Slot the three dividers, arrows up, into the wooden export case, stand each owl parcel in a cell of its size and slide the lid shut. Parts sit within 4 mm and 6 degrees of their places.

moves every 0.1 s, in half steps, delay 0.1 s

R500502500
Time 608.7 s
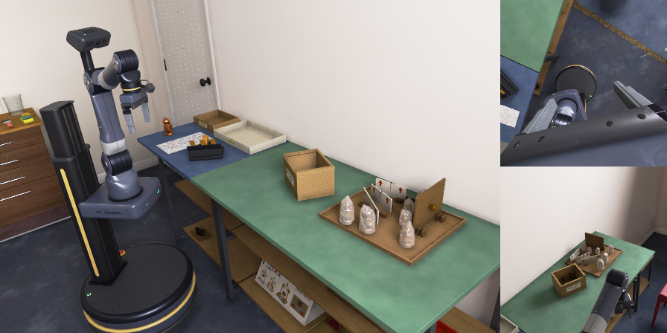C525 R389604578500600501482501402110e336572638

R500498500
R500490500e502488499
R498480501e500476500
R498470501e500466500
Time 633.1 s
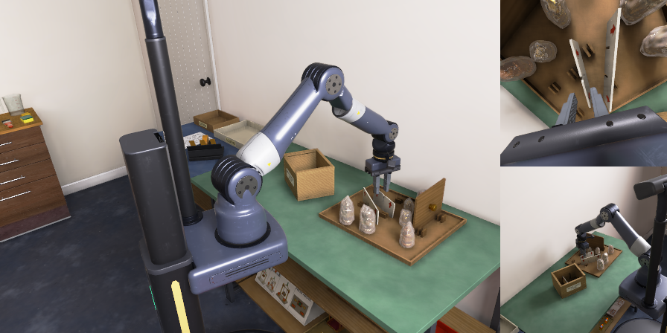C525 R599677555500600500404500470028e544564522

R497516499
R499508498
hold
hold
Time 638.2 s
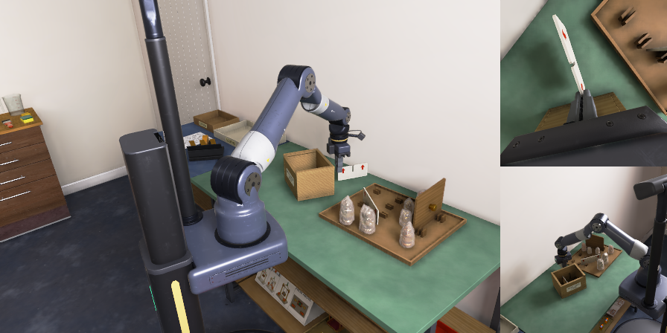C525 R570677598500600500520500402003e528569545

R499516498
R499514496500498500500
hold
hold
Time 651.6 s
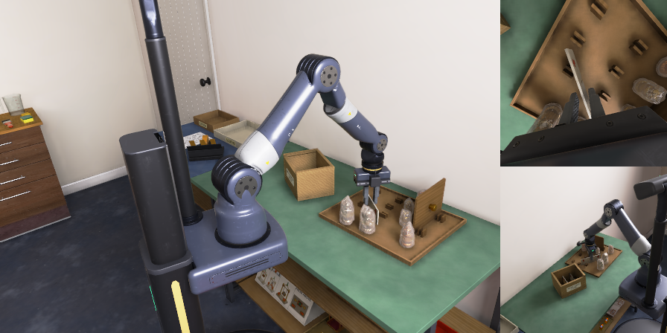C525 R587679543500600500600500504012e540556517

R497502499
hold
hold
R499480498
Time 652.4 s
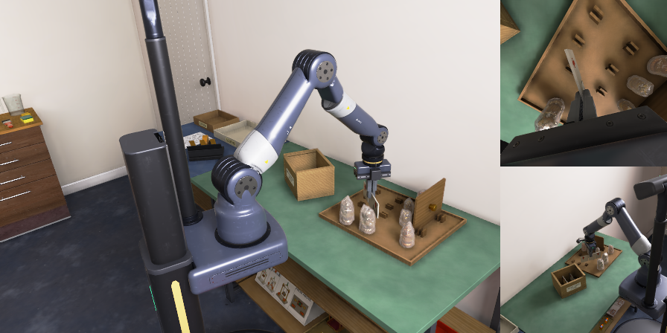C525 R587667543500600500600500503003e533548513

R480404521500502500500
R466414539500504500500
R452434553
R440454568500502500500
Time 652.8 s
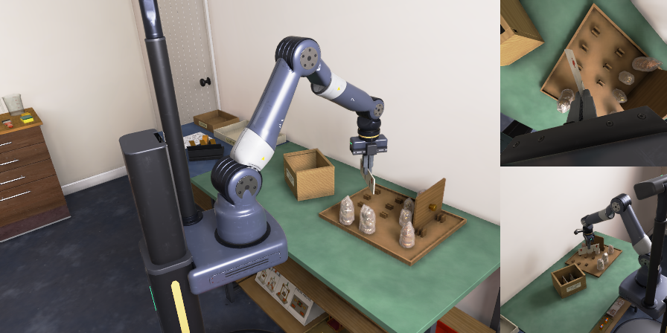C525 R581647550500600500600500501003e522540512

R434474574500502500500
R431490578501502502500
R432498580
R431502578500502500500
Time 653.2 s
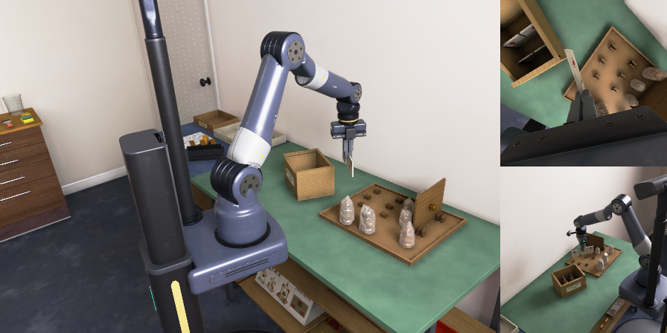C525 R567642567500600500600500499003e514539518

R429502578502504499500
R429502578
R431504576
R434508574501502502500
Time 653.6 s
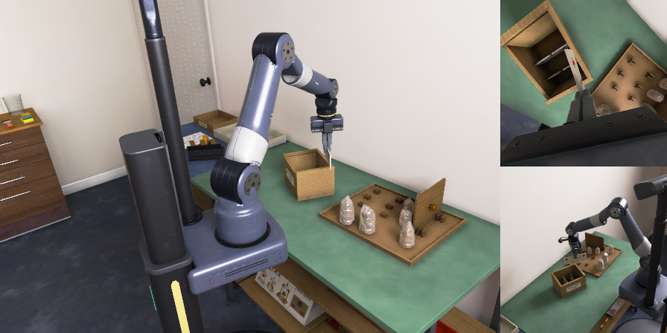C525 R551642584501600500600499498003e509541527

R440512568
R455516550
R472516528
R487510511
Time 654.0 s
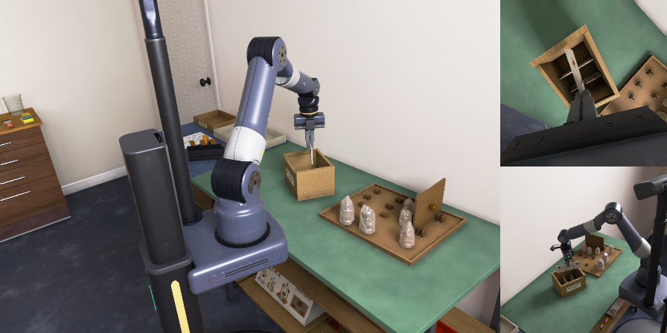C525 R540645598500600500600500497003e506544534

R496504501500502500500
hold
hold
hold
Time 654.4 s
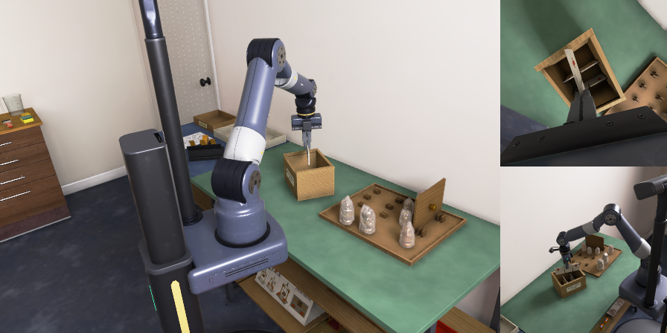C525 R539646599500600500600500496003e506544534

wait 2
R499518498
R499534496
R499540496500494500500
R501536497502488499500
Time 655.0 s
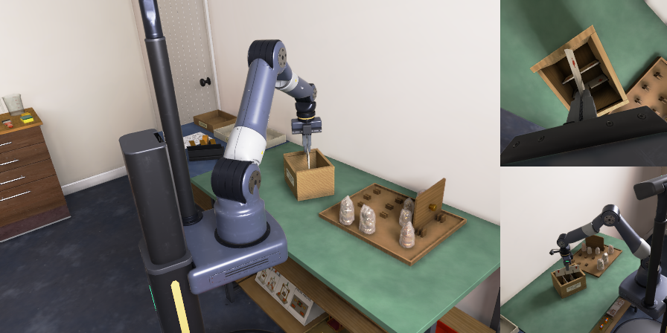C525 R539651598500600500600500498003e507546536

R501536497502480499500
R499534498500474500500
R499526498500474500500
R499522498500480500500
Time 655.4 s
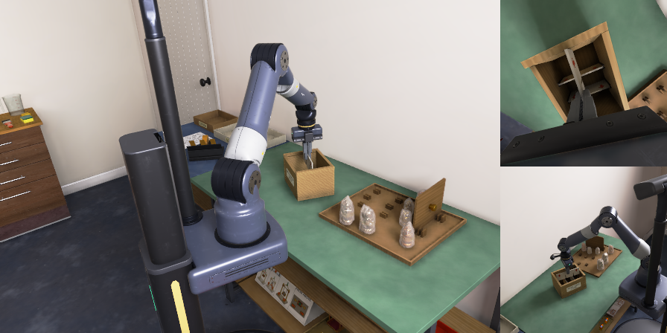C525 R539658599500600500599500515003e508549539

R499520496500488500500
R499518498
R499520498
R499522498
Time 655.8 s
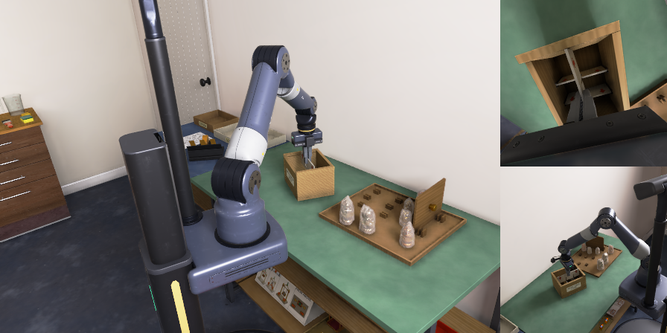C525 R539663598500600500598500521003e509551541

R499528498
R499532498
R499538498
R499544498
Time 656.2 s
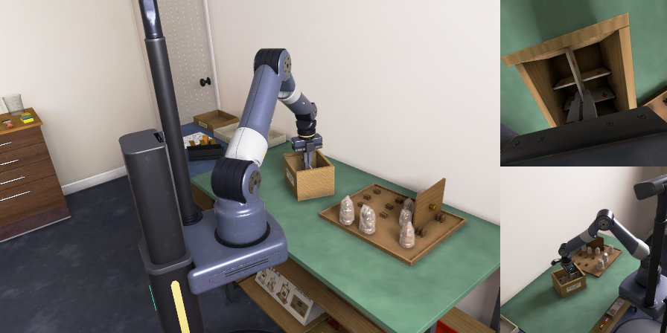C525 R539669598500600500598500520003e511554543

R499542498
R499538498
R499528498
R501518497
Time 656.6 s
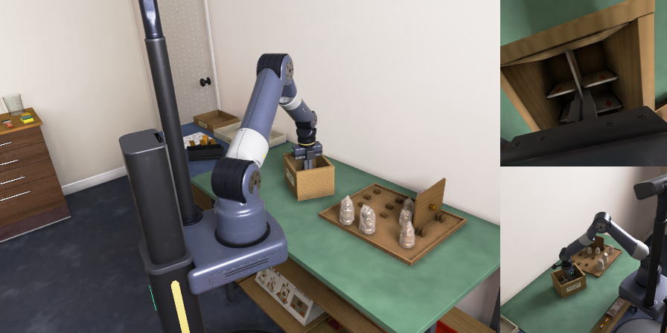C525 R539677599500600500598500520003e512558546

R501510497
hold
hold
R499502496500500500512
R499500496
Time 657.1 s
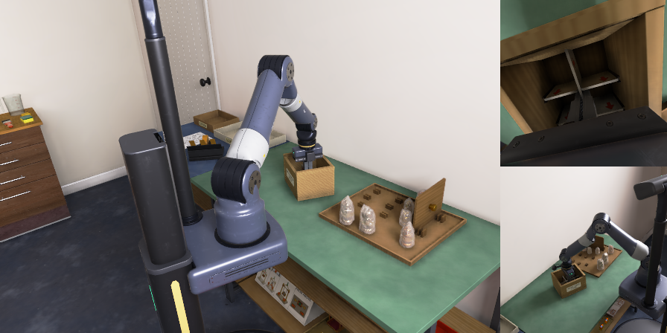C525 R539678599500600500598500520003e512559547

R499498498
hold
hold
hold
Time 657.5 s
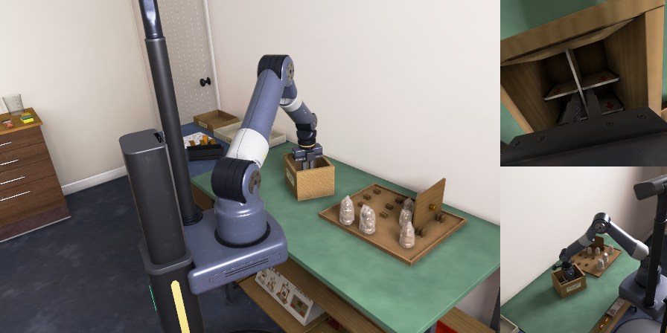C525 R539677598500600500598500520015e512558547

R499478498500496500500
R500454496500494500500
R506430489499490498500
R514416480497486499529
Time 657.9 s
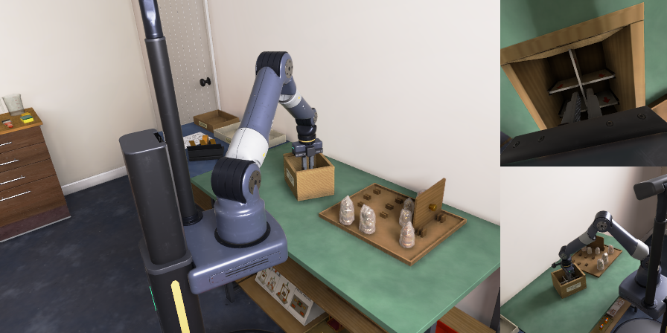C525 R540668598500600500597500525015e510553542

R529414465497484499500
R545424450497482497500
R557446435495482498500
R564468426496484500500
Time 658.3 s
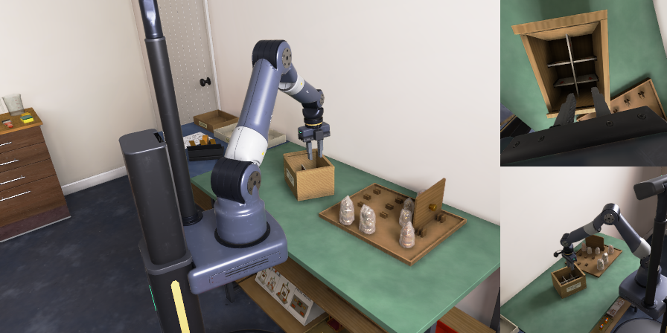C525 R549651588502600497593499538042e510544532

R572484419497484499500
R571496417497486497500
R570502420497488497500
R572500419497486497500
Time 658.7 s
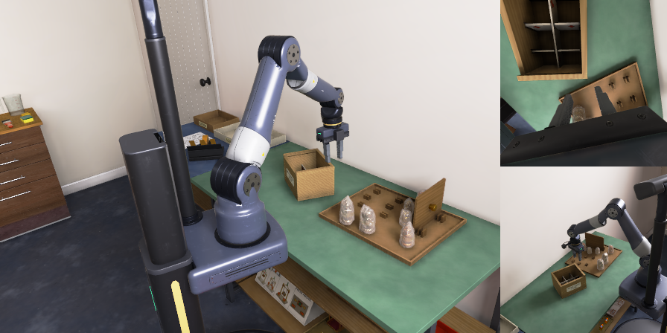C525 R565649570503600496588499548044e516542523

R570502420497486499500
R570502420497486499500
R572504419497486497500
R574506418497486497500
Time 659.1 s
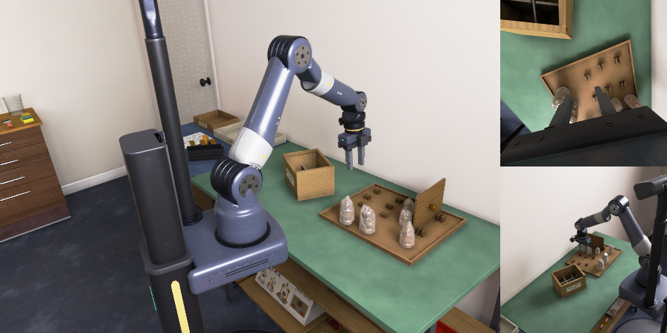C525 R581650553505600494582499557044e523542515

R569514422497488497500
R569524422497486497500
R569536422497484497500
R564544426497486499500
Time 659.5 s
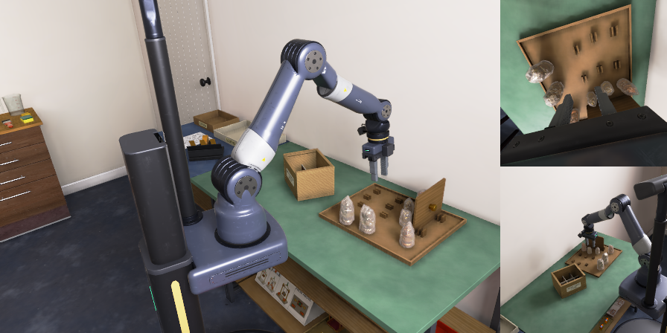C525 R596655536507600493575499566044e532546510

R558550433497488499500
R551552442497488497500
R537544458499490496500
R522532472499494498500
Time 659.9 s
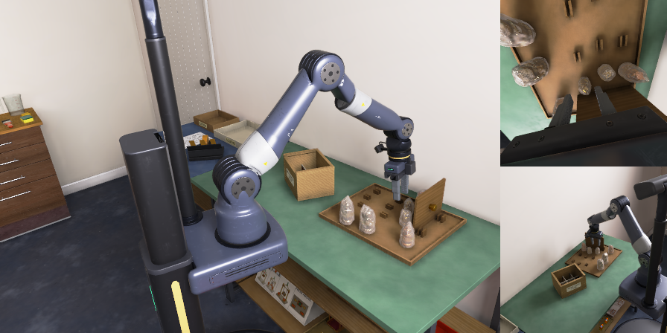C525 R608665524508599492569500573044e542553506

R509516486
hold
hold
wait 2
R498502501
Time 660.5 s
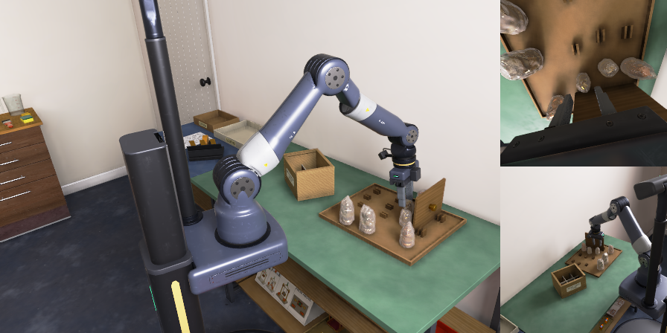C525 R609667522509599492568500573044e543554505

hold
hold
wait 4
R499512498
R501526497
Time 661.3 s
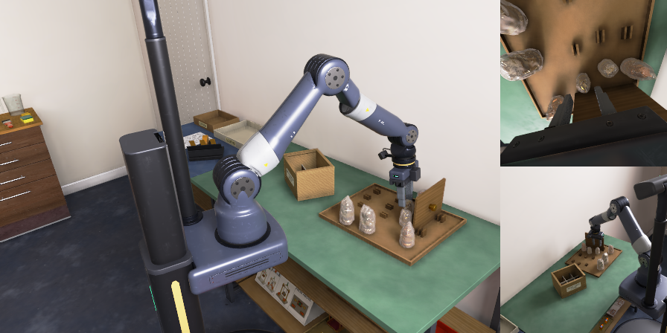C525 R609667522509599492568500573044e544555506

R503536497
R503540497
R501536497
R501526497500498500473
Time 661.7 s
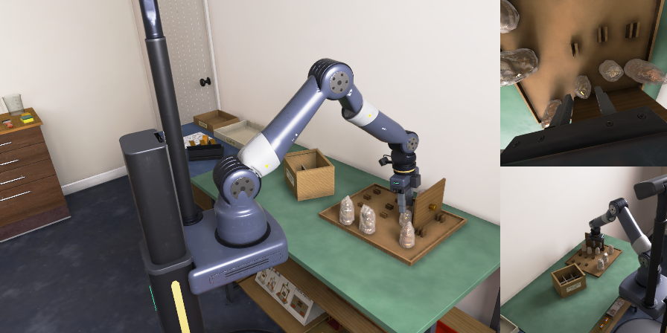C525 R610675522509599492568500573044e547560506

R501514497
R499506498
hold
hold
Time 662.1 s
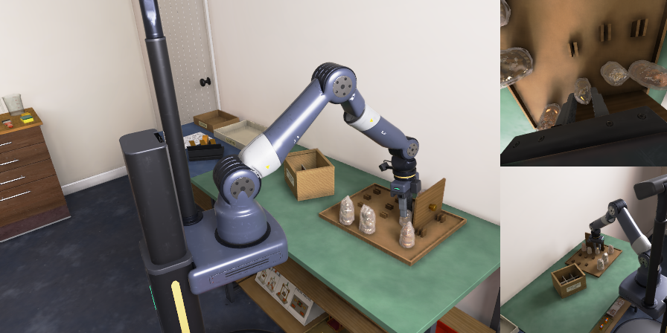C525 R610678522509599492568500574029e548561507

hold
R499480498500504500500
R499456498499508498500
R497428499499510498500
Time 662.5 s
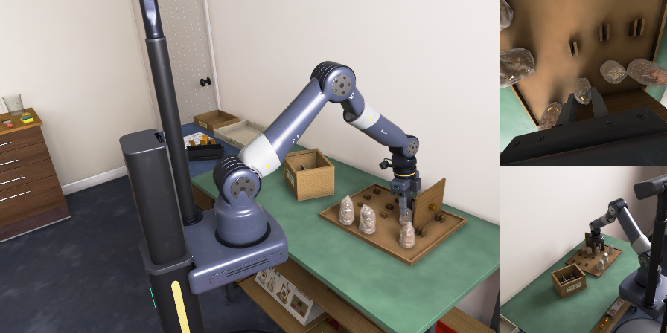C525 R610673522509599492570500572028e546558506

R494408502500514500500
R487398511502516499500
R476402522502518499500
R459416539502520499500
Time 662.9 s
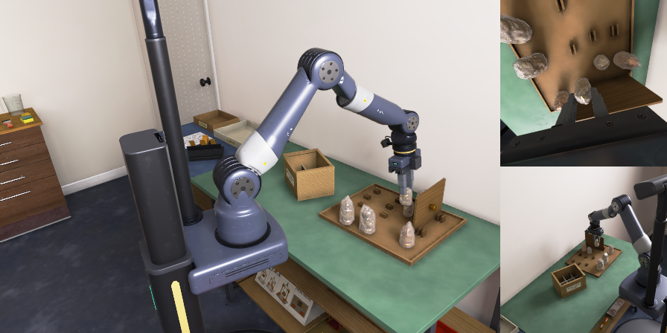C525 R607652524509599491578499563028e536548504

R446434555502520499500
R436458567500520500500
R430478574500518500500
R426492575502516499500
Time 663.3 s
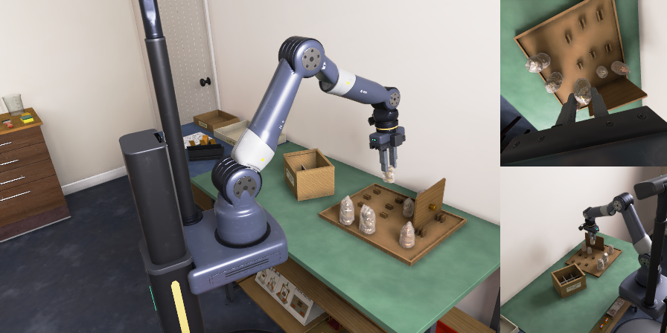C525 R594641539508599490586498550028e525541509

R426498575502516499500
R427500577502514499500
R425502578502514499500
R423502579502514499500
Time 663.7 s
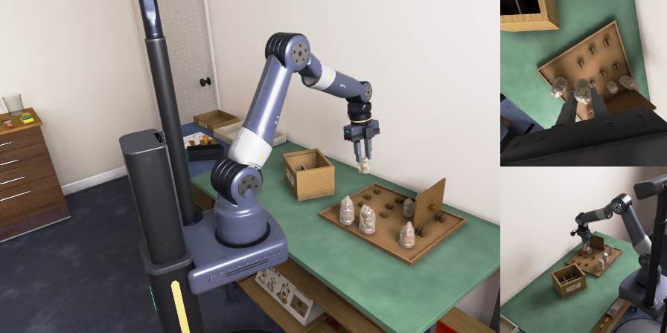C525 R578641556508599490592497540028e518539516

R425500578502514499500
R426502575501514502500
R426504575501512502500
R431508571502512499500
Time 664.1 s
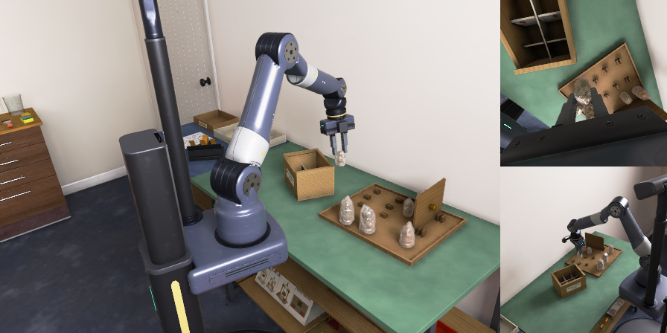C525 R561641573507599489595497531028e512540523

R434512568502514499500
R450516549502512499500
R470516529502510499500
R487510511
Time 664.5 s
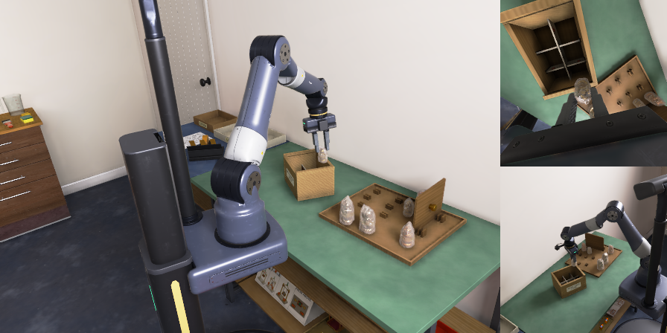C525 R550644585507599489598495521028e508542530

R496504501501502502500
hold
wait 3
R500500496
hold
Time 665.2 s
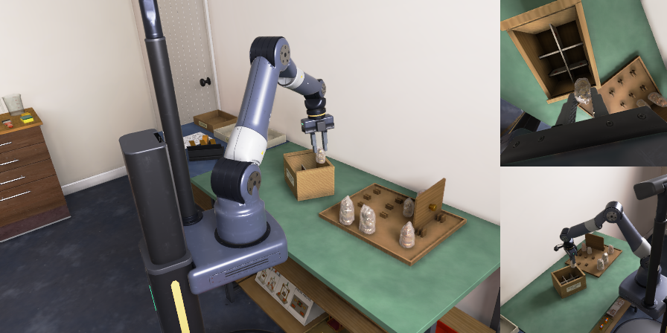C525 R550645585506599489598496521028e508543530

R500500496
hold
hold
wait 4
R499520498
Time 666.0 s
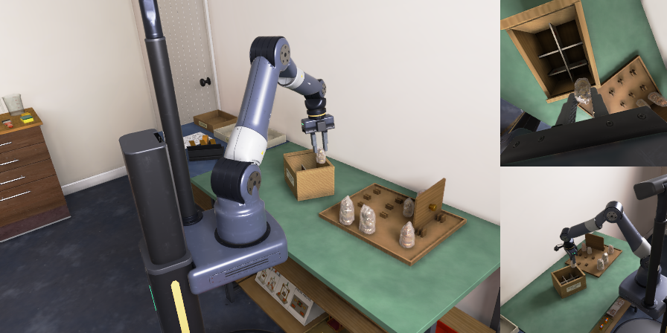C525 R550645585506599489598496521028e508543530

R497540499
R498556501
R500564500
R499570498
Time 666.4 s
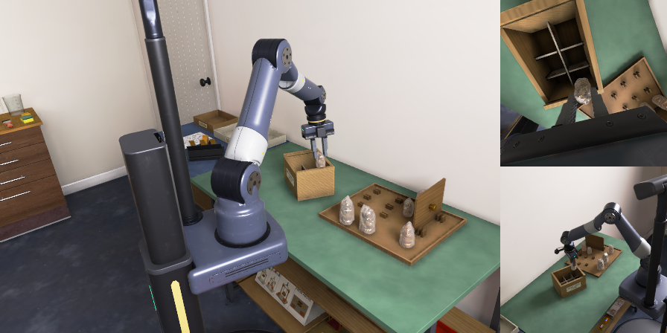C525 R550654586506599489598496521028e511547535

R499570496
R499566498
R499562498
R499548498
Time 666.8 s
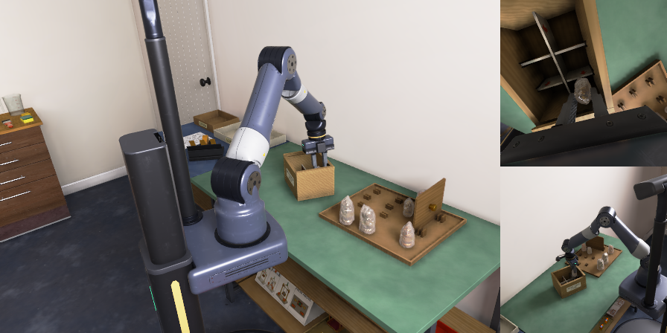C525 R550669585506599489598496520028e515554541

R501534497
R501522497
R499514498500500500510
R499506498500500500507
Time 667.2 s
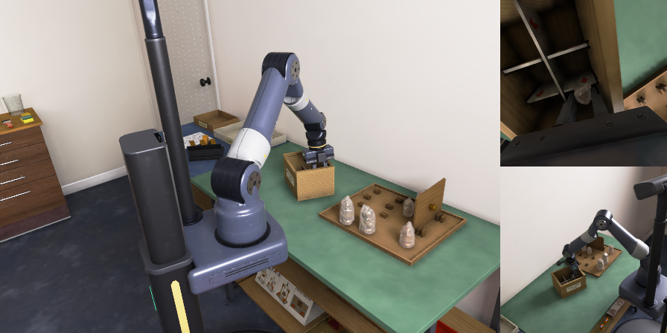C525 R550676585506599489598496520028e516557543

hold
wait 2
R499498498
R499496498
R499496498
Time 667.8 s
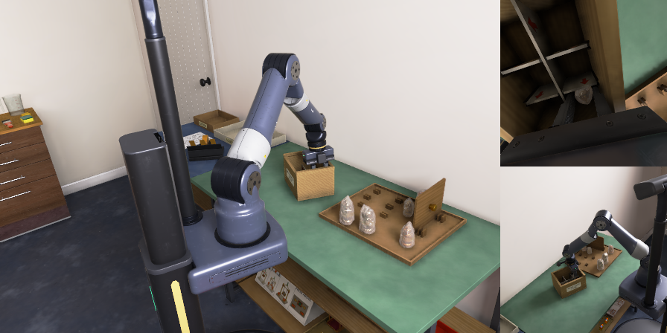C525 R550676585506599489598496520035e516557543

hold
hold
hold
R499482496
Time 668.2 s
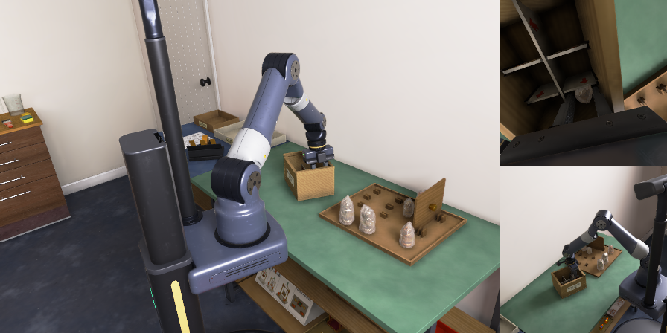C525 R550676586506599489598496520035e516557543

R499460496
R499432498
R501416497500502500500
R505406492500508500500
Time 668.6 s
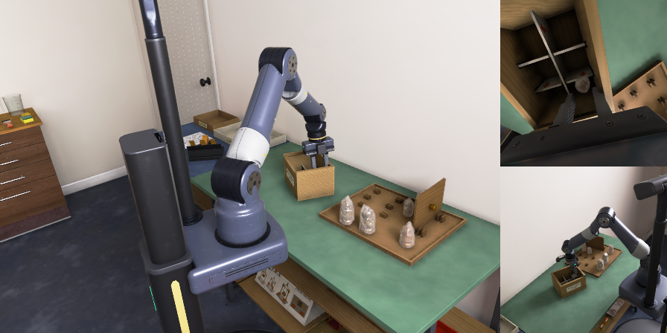C525 R550662585506599489598496520035e513549537

R514408486498514501510
R536422471496520501500
R558444456494524502500
R574466446496524501500
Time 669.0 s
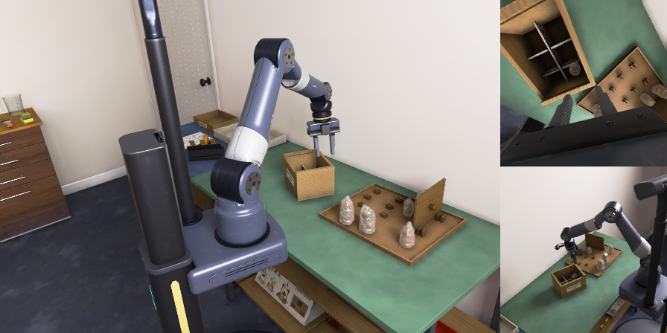C525 R558645580504599486600497506045e513544529

R581482443496520501500
R583494442496518501500
R584500440496518501500
R583504438496518501500
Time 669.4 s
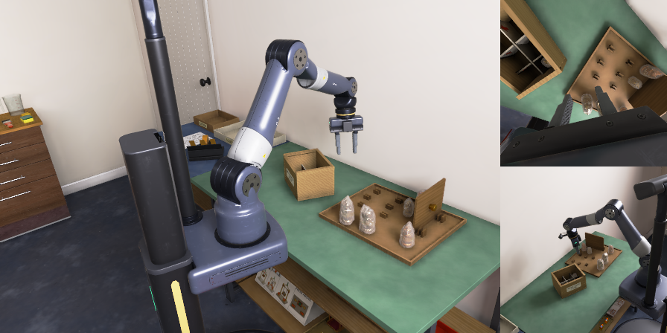C525 R576642568500599483600499491045e522546525

R582506441498518501500
R581514443498520501500
R581522443496520501500
R577532445496520501500
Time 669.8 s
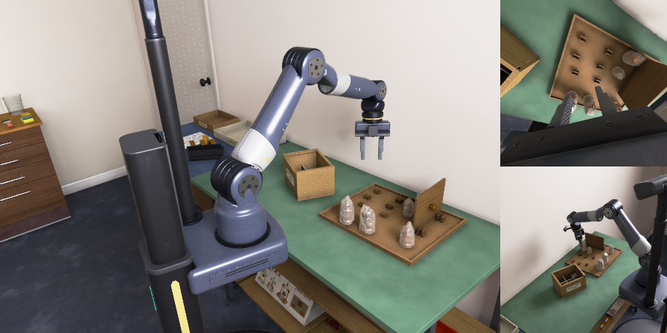C525 R594645555495598482597500476045e534553522

R574542446496520501500
R571554449496520500500
R564560454496520500500
R557564459496520501500
